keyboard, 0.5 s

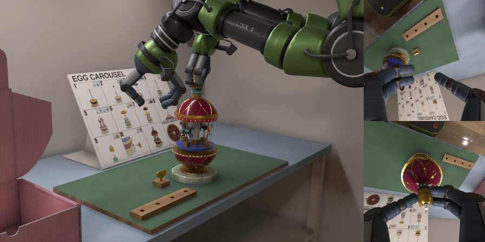R 44 164 1125, -16 99 -3, -32 -8 -95, 20, tips 0 -20 129, 12 17 130, -12 18 131. L -62 181 950, -9 94 33, -97 0 -26, 35, tips 0 27 129, 12 -26 131, -12 -25 130. Base. Camera 422, 1 22 98, 100 -3 0

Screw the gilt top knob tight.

R> s1 q55 z6 thumb 0 -2 0 index 0 3 0 middle 0 3 0
